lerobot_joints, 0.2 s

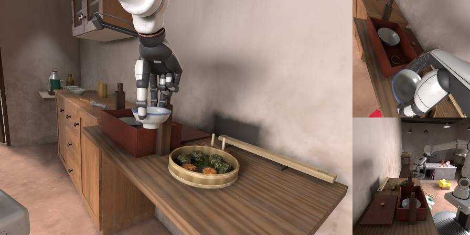R joints 47 -7 110 16 75 -98, 456 -237 197, 0 0 -100, 96 29 0, 105, tips 21 4 177, 33 130 178, 8 131 178, -14 61 79, -31 59 72. Torso joints 368. Base. Camera -16 -585 307, 85 47 -22, 50 -86 8
{"j1.pos": 46.9, "j2.pos": -7.0, "j3.pos": 110.3, "j4.pos": 15.6, "j5.pos": 75.2, "j6.pos": -98.0, "grip.pos": 77, "thumb_x.pos": 21.5, "thumb_y.pos": 3.9, "thumb_z.pos": 176.8, "index_x.pos": 33.4, "index_y.pos": 129.9, "index_z.pos": 178.0, "middle_x.pos": 8.4, "middle_y.pos": 130.6, "middle_z.pos": 177.7, "ring_x.pos": -14.2, "ring_y.pos": 60.9, "ring_z.pos": 79.3, "little_x.pos": -31.0, "little_y.pos": 59.1, "little_z.pos": 72.2, "t1.pos": 368.3, "forward.pos": 0.0, "left.pos": 0.0, "turn_left.pos": 0.0}

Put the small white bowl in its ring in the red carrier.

{"j1.pos": 39.6, "j2.pos": -11.5, "j3.pos": 112.9, "j4.pos": 14.7, "j5.pos": 70.6, "j6.pos": -86.8, "grip.pos": 66, "thumb_x.pos": 21.8, "thumb_y.pos": 24.8, "thumb_z.pos": 177.5, "index_x.pos": 32.7, "index_y.pos": 119.2, "index_z.pos": 178.2, "middle_x.pos": 8.5, "middle_y.pos": 119.9, "middle_z.pos": 176.7, "ring_x.pos": -14.4, "ring_y.pos": 61.3, "ring_z.pos": 78.6, "little_x.pos": -30.2, "little_y.pos": 58.7, "little_z.pos": 72.9, "t1.pos": 368.3, "forward.pos": -0.1, "left.pos": -0.1, "turn_left.pos": 0.0}
